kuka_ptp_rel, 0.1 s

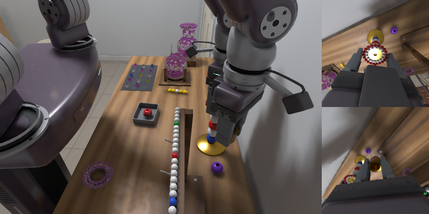R joints -5 19 28 93 0 41 -127, 454 -155 206, -1 0 -100, -74 -67 0, 31. L joints -25 36 20 80 0 43 -14, 477 -9 172, 0 0 -100, -64 -77 0, 71. Torso joints 758. Base. Camera 314 -434 501, 1 78 -62, 100 -3 -2

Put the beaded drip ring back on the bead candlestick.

R: GRIP(21.6)
L: PTP_REL {A1 0.00, A2 0.37, A3 0.13, A4 -0.16, A5 0.00, A6 -0.34, A7 0.00}
L: GRIP(61.5)
